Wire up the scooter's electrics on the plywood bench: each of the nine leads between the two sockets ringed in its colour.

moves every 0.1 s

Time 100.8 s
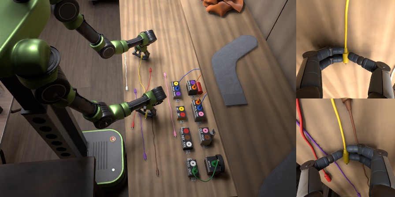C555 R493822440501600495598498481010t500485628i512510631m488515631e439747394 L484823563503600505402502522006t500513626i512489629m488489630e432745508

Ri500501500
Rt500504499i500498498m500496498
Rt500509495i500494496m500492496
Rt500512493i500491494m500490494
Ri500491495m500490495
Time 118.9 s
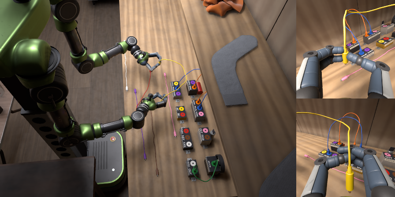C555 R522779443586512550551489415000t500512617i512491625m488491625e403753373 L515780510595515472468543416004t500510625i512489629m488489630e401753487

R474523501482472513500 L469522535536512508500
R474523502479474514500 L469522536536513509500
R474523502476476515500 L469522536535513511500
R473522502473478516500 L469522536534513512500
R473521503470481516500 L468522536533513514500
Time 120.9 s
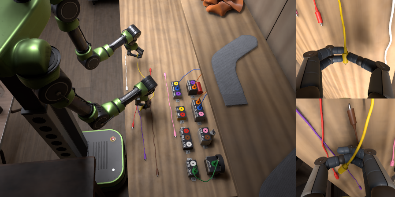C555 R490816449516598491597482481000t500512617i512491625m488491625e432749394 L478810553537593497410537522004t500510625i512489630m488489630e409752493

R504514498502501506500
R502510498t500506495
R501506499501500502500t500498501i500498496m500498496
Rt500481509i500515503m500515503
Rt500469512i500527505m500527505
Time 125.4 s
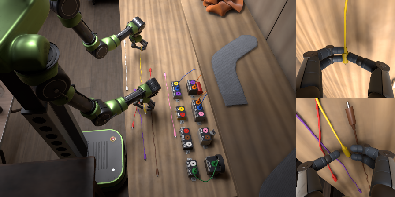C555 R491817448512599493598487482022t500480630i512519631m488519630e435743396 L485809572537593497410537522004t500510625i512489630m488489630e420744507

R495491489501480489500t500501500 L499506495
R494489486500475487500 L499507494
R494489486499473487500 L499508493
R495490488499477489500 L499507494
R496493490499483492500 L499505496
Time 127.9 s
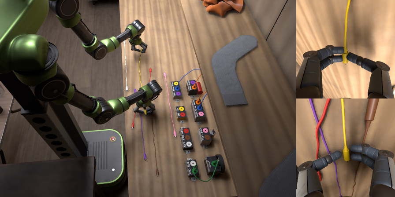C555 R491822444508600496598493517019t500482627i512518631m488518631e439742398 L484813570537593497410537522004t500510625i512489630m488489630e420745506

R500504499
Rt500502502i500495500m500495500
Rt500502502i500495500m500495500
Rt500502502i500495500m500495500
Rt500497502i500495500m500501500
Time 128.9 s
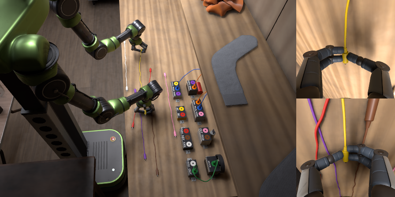C555 R492823444508600497598493517006t500488626i512510629m488511630e439742398 L484813570537593497410537522004t500510625i512489630m488489630e420745506

Rt500509496i500492496
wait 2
R499500498500500498500t500515490i500487492m500485491
R498497499500500496500t500521484i500481488m500480487
R497492499501500493500t500522482i500480487m500479486
R497486500503500491500t500521483 L500498499499499500500
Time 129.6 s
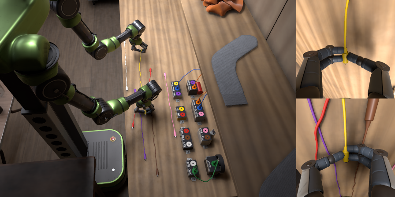C555 R491822444511599497598489517004t500490625i512510629m488511630e437743397 L485813570537593497410537522004t500510625i512489630m488489630e420745506

R499480498507500491500 L502495496497498497500
R503477494512501493500t500520485 L505491492494496494500
R509474489521503495500 L510485485490493488500
R516472485529505497500 L514480479486490483500
R520471482535506497500 L518476475483488480500
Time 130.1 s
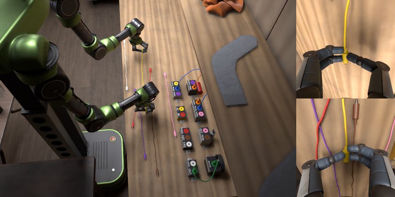C555 R494814442520597515597478512003t500491623i512511630m488512631e428747388 L488810566546588491413547513004t500510625i512489630m488489630e418745505

R523471480538506495500 L519474473481488478500
R523471480538507491500 L520472472480488478500
R523471480538509488500 L521472472479488477500
R523471482537511486500 L521472470478488478500
R523471483536513485500 L522472468476487479500
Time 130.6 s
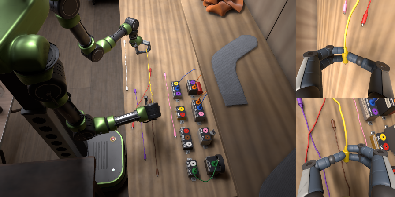C555 R503802436533575557594468488003t500491623i512511630m488512631e418749378 L496799555572567481430570484004t500510625i512489630m488489630e414746502

R524471486535516486500 L523471465473487481500
R524470487534518487500 L524471462471486482500
R525469489532521488500 L524471461469486483500
R524469490531524488500 L524471460467487485500
R523470494529526489500 L524471457467488486500
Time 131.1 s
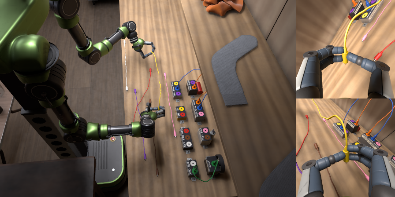C555 R514790432560537571580466451003t500491623i512511630m488512631e409749376 L506788541589540476454570445004t500510625i512489630m488489630e410748498

R522471498526528489500 L524471454467490487500
R521472506523528489500 L524473449468491488500
R519472512520528490500 L524474445468492489500
R518473517518528493500 L523475441468493491500
R517474520516528496500 L522476440468494493500
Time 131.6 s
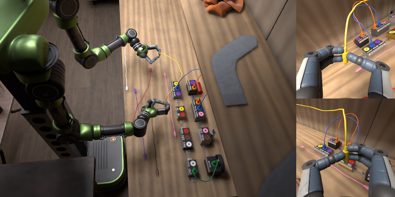C555 R523778434586507551551477417003t500491623i512511630m488512631e402749374 L516777521596515476472544415004t500510625i512489630m488489630e406749491

R515476521515526499500 L521477442469495496500
R514477521513524501500 L519479446470496498500
R511481518510519502500 L515483456475497499500
R507486513507514503500 L510488468481498500500
R503491508 L506492481
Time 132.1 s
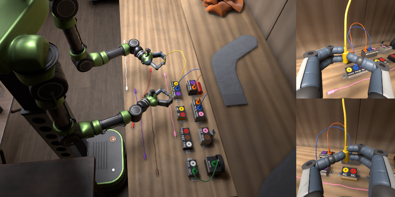C555 R529770441597502523523492403003t500491623i512511630m488512631e404749372 L524769502598504478478510403004t500510625i512489630m488489630e401749486

R501495504502504501500
L500498496498500499500
L499499498
hold
hold
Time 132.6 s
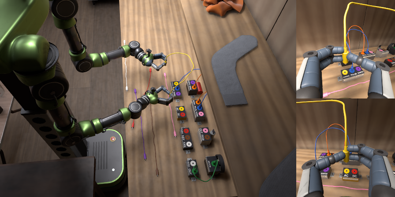C555 R530769442598502520520494402003t500491623i512511630m488512631e404749372 L525768500598502479479506402004t500510625i512489630m488489630e401749486

hold
hold
hold
hold
R499501499 L499501500
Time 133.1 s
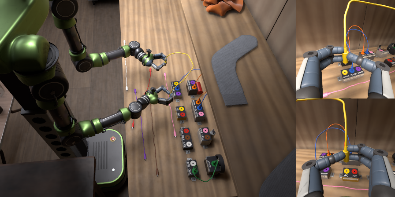C555 R530769442598502520520494402003t500491623i512511630m488512631e404749372 L525768500598502479478506403004t500510625i512489630m488489630e401749486

R499507499e500508500 L499507500e500508500
R499516499e500517500 L499516500e500517500
R499526500e501525500 L499526499e501525500
R499533500e501528501 L499533499e501528501
R499532500e501529501 L499532499e501529501
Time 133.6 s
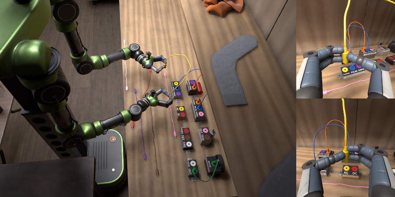C555 R530776442598502520520494402003t500491623i512511630m488512631e405755373 L525775500598502479479506403004t500510625i512489630m488489630e401755486

R499530500e501529500 L499530500e501529500
R499529500e500529500 L499529500e501529500
R499529499e500529500 L499528500e501529500
R499527499e500529500 L499526499e500529500
R499520499e499528499 L499520499e499528499
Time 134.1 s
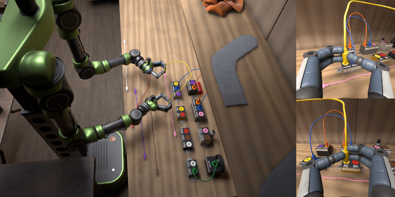C555 R530788442598502520520494402003t500491623i512511630m488512631e405766373 L525787500598502479478506403004t500510625i512489630m488489630e401766486

hold
hold
hold
L499500500
hold
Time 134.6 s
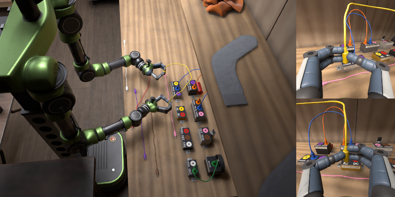C555 R530790442598502520520494402003t500491623i512511630m488512631e404771372 L524790500598502479478506403004t500510625i512489630m488489630e401771486

hold
R499500500
hold
R500500500 L500500499
R504502501 L504502498
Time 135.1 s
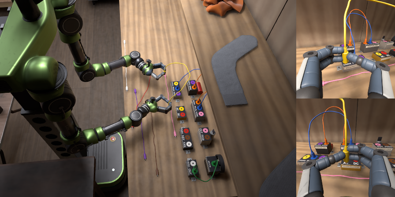C555 R530791442598502520520494402003t500491623i512511630m488512631e404771372 L525790500598502479479506403004t500510625i512489630m488489630e401771486

R511506502 L510506496
R522513504499500500500 L522514494501500500500
R533519507 L533521491
R541524509 L541525489502500500500
R543525509 L543526488
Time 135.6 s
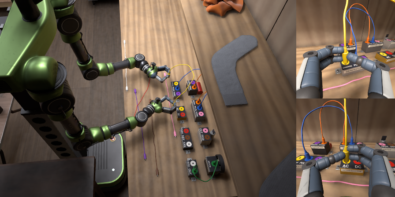C555 R537795443598502520520493402003t500491623i512511630m488512631e413771377 L532795498598502479479507403004t500510625i512489630m488489630e408771490

R536521507 L535521490502500500500
R526515505 L526515492502501500500
R515508502 L514508495
L506503497
hold
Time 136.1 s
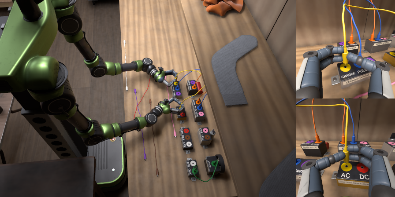C555 R549802446598502520520493402003t500491623i512511630m488512631e425770383 L544802495598502478478509403004t500510625i512489630m488489630e418769493

hold
hold
hold
hold
hold
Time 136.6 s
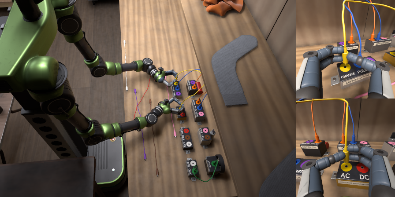C555 R550802446598503520520493402003t500491623i512511630m488512631e425770383 L544802495597503478478509403004t500510625i512489630m488489630e419769493

R499499500500500499500
hold
R499500500 L499500500
R498502500 L500503500
R498506500499500499500 L501506500500499499500
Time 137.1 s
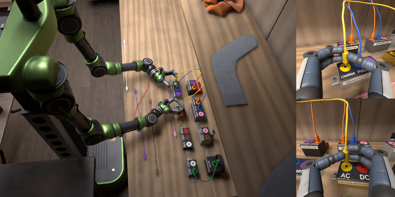C555 R549802446598502520520493402003t500491623i512511630m488512631e425770383 L544803495597503478478509403004t500510625i512489630m488489630e419769493

R498508500 L501508499
R499508500 L501508499
R500507500 L501508499
R501507500 L501507499
R500508499 L500507499
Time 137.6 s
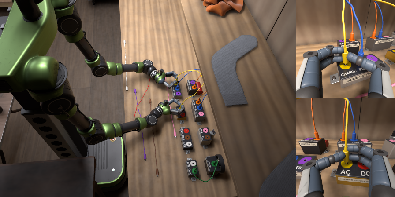C555 R549806446598501520520492402003t500491623i512511630m488512631e426769383 L545806495598502479479509403004t500510625i512489630m488489630e421768494

R499509499 L500508499
R498511498 L498509499
R496514498 L498510499
R495516498500500501500 L497512499
R495518498 L497514499
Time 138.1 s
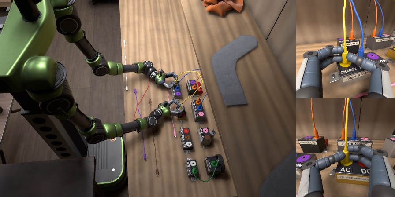C555 R549807446598500520520492402004t500491623i512511630m488513631e428769384 L545808495598501479479509403003t500509624i512489630m488488631e423768495

R495520497 L496514499
R495518497i500478485m500477484 L496513499
R494519497 L495514499
hold
hold
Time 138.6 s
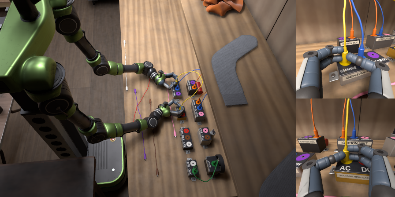C555 R549808446598499520520492402004t500491624i512511631m488513631e430768385 L545809494598500479479510403003t500509624i512489630m488488631e424767495

hold
hold
R496512498 L497509499
R497506499499500501500 L498504500500500501500
R498502499500500500500 L499501500500500500500
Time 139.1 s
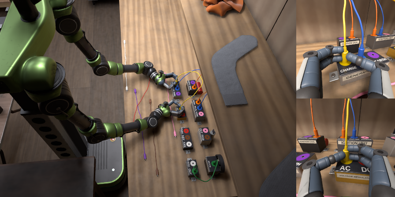C555 R550808446598500520520492402004t500491624i512511631m488513631e429769385 L545809494598501479479510403003t500509624i512489630m488488631e423768495

R499500500500500499500 L499499500t500481485i500521485
R499499500t500513491i500484489m500483488 L499499500t500486491i500515490m500517489
Rt500501500i500496496m500495495 L499499500t500498500i500504496m500504496
Rt500491505i500505499m500504499 Lt500508505i500495500m500495499
Rt500490506i500507499m500505499 Lt500510506i500494500m500494500
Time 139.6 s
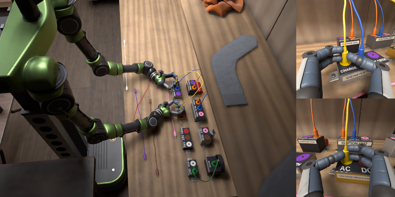C555 R550808446598500520520491402007t500489625i512513631m488514631e428769384 L545808495598501479479510403007t500511625i512487630m488487631e422768495

Rt500489506i500506500m500505499 Lt500510505i500494500m500494500
Rt500495503m500503500 L500499500500500499500m500497500
R499499499t500499500i500501500m500501500 Lt500501500i500499500m500499500
hold
Rm500499500
Rt500501500 Lt500499500
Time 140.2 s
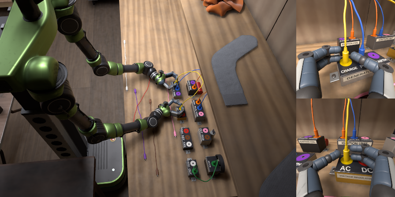C555 R549808446598499520520492402020t500481629i512518630m488518630e428769384 L545808495598500479479510403020t500519630i512482630m488482631e422768495

R499499499 L499499499
R499498499 L498498499
R497496499 L497496500
R495493498 L495493500
R493492498 L493492501
R491491498 L491491501
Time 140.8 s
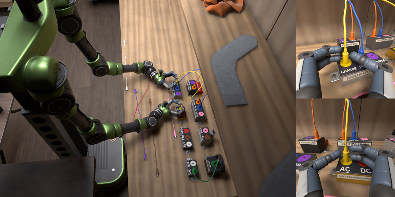C555 R549807446598499520520492402019t500481630i512518630m488517630e426769383 L544807495598500479479510403020t500519630i512482630m488482631e421768494

R486489497 L486488502
R481484496t500499500m500501500 L481484503t500501500i500499500
R474478494500499501500 L473478505499500500500
R468473492 L467473506498500501500
R464470491501500502500 L462470507498500501500
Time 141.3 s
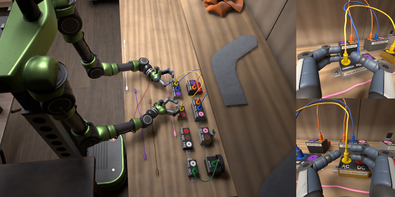C555 R541801444598500521521492403020t500481630i512518630m488518630e417771379 L537801496598501479479509403021t500520630i512482630m488482631e412770491

R463470491 L461469507498500502500
R469474493501501501500 L467474506
R477480494 L475480505499500501500
R486487496 L485488503
hold
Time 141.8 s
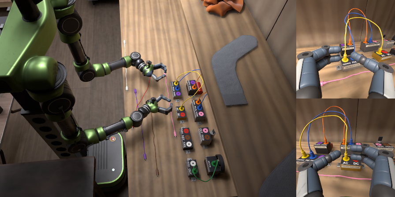C555 R530791442598502520520493402021t500481630i512518630m488518630e405771373 L525791499598502479479507403021t500520630i512482630m488482631e401771486

hold
hold
hold
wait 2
R499500500
R499500501
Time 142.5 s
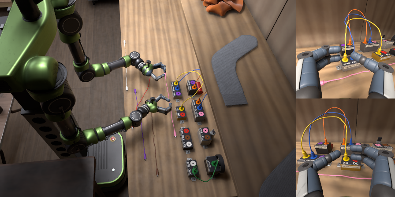C555 R529791442598502520520493402021t500481630i512518630m488518630e404771372 L524791499598502479479507403021t500520630i512482630m488482631e400771486

R499500501
hold
hold
hold
R496501502500497501500 L495501505503500500500
R491502505500492501500 L490502513508500500500
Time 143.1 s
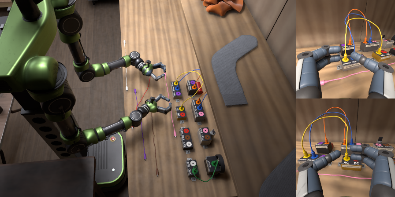C555 R529791442598502521521493403021t500481630i512518630m488518630e404771372 L524791500598503479478508403021t500520630i512482630m488482631e400771486

R481505510500484502500 L479505527517501500500
R472507515499476504500 L470507540525502501500
R465509520497469506500 L461509552532503502500
R460511523495465508500 L456510560536503503500
R458512525491463510500 L453512564538504506500
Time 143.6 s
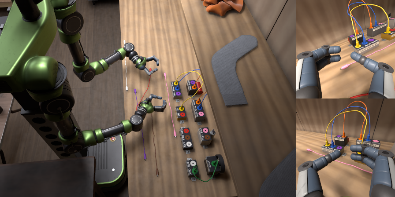C555 R518794450584509553554493416021t500481630i512518630m488518630e402771372 L511794517597511478475542413021t500520630i512482630m488482631e400771485

R456512526488463512500 L451513567538505508500
R456512527484464513500 L451512568538506511500
R455512527480466513500 L450512568536507513500
R456512528476468512500 L449512568535507515500
R455511528473471512500 L449511568533507517500
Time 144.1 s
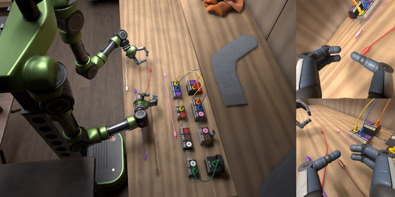C555 R500800462549537579587489451021t500480630i512518630m488518630e408771375 L493800543592535481460573445021t500520630i512482630m488482631e403771490

R456511529470474511500 L450511568531507520500
R455510530468476509500 L450511568529507522500
R455510531465479508500 L451511568526507525500
R455510532463482506500 L451511568524507526500
R455510532462486503500 L451511567521506528500
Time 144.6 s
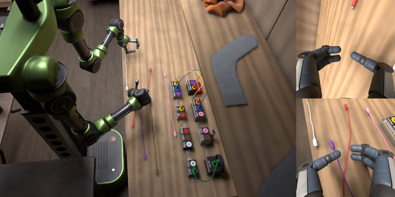C555 R482805474520574564598487485021t500481630i512518630m488518630e419770382 L474806570575565491435572477021t500520630i512481630m488482631e407770500

R455510532461489500500 L452511567518505529500
R454510532461492498500 L453511566516503530500
R454510531461494496500 L454510565513502530500
R455510531462497493500 L455510563511501530500
R458509529464499491500 L459509558508500529500
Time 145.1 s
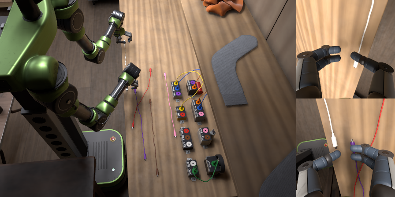C555 R465811486519596520598480503021t500481630i512518630m488518630e426767400 L455811596545589503411545491021t500520630i512481630m488482631e412765515

R465507523471500491500 L467507547506500524500
R474504516479501493500 L476504534504499518500
R484502508 L485502520
R492501503495500498500
hold
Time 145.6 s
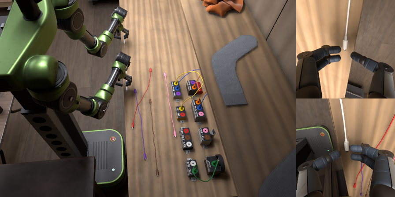C555 R457813491527596497596474508021t500481630i512518630m488518630e426762414 L447813607527596507404527492021t500520630i512481630m488482631e416761525

L499498500
R499499500500500500500
hold
R500500500500500501500 L500500499500500502500
R503505499500500506500 L503505496500500507500
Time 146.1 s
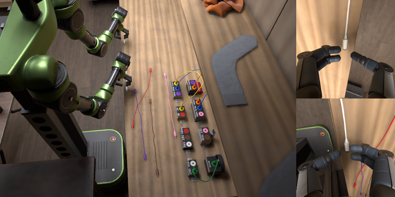C555 R457813491526596497596474508021t500481630i512518630m488518630e426761414 L447813608525596507404526492021t500520630i512481630m488482631e416761525

R506511499499500511500 L507510492499500512500
R508517499499500514500 L510515490499499515500
R508519499499500514500 L509518491499499516500
R506520499499501512500 L507518493499499514500
R504518499499501509500 L504517495499499511500
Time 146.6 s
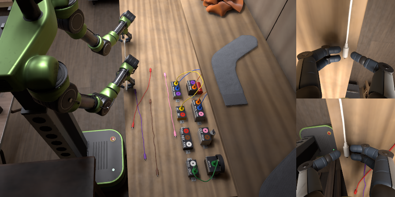C555 R459820491510599495599491508021t500481630i512518630m488518630e431759418 L450820605507600506401507491021t500520630i512481630m488482631e422759527

R502515499499500506500 L501514496499499507500
R500511499 L500510498500500504500
hold
hold
hold
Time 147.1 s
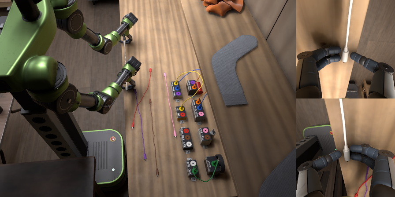C555 R459822491505600495600495508019t500482628i512518630m488518630e434757420 L450822605502600506400502491020t500519628i512481630m488482631e424757528

Rt500502501i500496500m500496500 Lt500497501i500504500m500504500
Rt500503501m500495500 Li500505500m500505500
Ri500496500 Lt500496501i500505500m500505500
Rt500503502i500495500m500495500 Lt500497501i500505500m500505500
Rt500502502m500495500 Lt500497501i500505500m500505500
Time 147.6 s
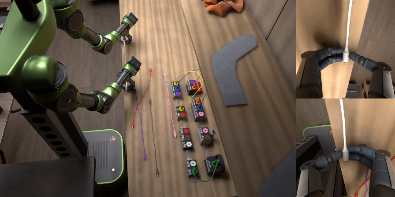C555 R459822491505600495600495509010t500486628i512513630m488513631e434757420 L450822605501600506400502491011t500515628i512487631m488487631e424757528

Rt500497502i500495500m500501500 Lt500502501i500505500m500500499
Rt500501500i500499499m500499499 Lt500497499i500503498m500503498
Rt500506497i500496497m500495497 Lt500492495i500505496m500506496
Rt500511494i500493495m500491495 Lt500487493i500508495m500510495
Rt500511494i500492495m500491495
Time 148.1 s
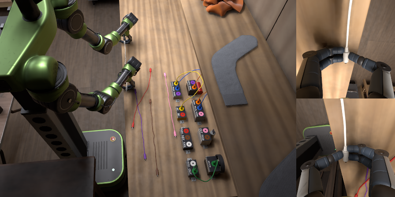C555 R460823491505600495600495508007t500488626i512511629m488512630e434757420 L450823605502600506400502491007t500513627i512489629m488489630e424757528

Ri500491496m500491495
Lt500490495
hold
Ri500492496
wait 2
R499499499500500499500t500515490i500486492m500485492 L499500498500500499500t500484489i500514492m500514492
R499497499500500497500t500521483i500481488m500480487 L499497497500500497500t500478482i500519488m500519488
R498491500500500494500t500522482i500481487 L498492497500500494500i500519487m500520487
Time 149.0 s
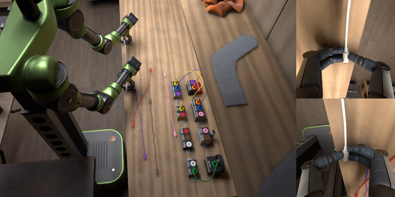C555 R460823491506600495599494508005t500489626i512510629m488511629e433757419 L450823605502600506400503491005t500512626i512489629m488489629e424758528

R497486499501500491500i500480487m500479486 L497486495501500491500t500479484i500519488m500519488
R500481493503501491500 L501481489501501487500t500483488i500516490m500517490
R505480484506504492500m500479487 L508479480502502484500t500486492i500514492m500515492
R515480470511507496500 L521478466501503481500
R525481457515510500500 L532479453501504479500t500485491
